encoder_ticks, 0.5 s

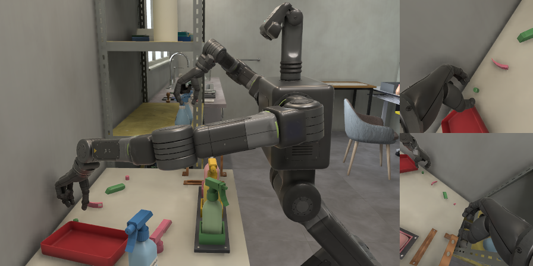R joints 124 73 -85 136 89 -92 63, 342 -258 342, 0 0 -100, 100 0 0, 31, tips 15 24 124, 23 70 125, 6 69 125, -10 40 66, -21 39 60. L joints 85 20 -98 56 80 -43 16, 670 99 74, -1 3 -100, -90 44 2, 44, tips 15 -17 124, 24 -76 125, 6 -76 125, -10 -40 66, -22 -39 60. Torso joints 297. Base. Camera 260 1038 564, 2 -96 -26, -100 -3 0
3462,2882,1086,3598,3066,1006,2762,31,15,24,124,23,70,125,6,69,125,-10,40,66,-21,39,60,3017,2273,935,2687,2953,1560,2225,44,15,-17,124,24,-76,125,6,-76,125,-10,-40,66,-22,-39,60,297,0,0,2048

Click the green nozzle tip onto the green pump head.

3462,2883,1085,3598,3065,1007,2762,31,15,24,124,23,70,125,6,69,125,-10,41,65,-21,39,59,2992,2252,954,2630,2975,1580,2187,44,15,-16,124,23,-76,125,6,-76,125,-10,-40,66,-21,-39,60,297,0,0,2048
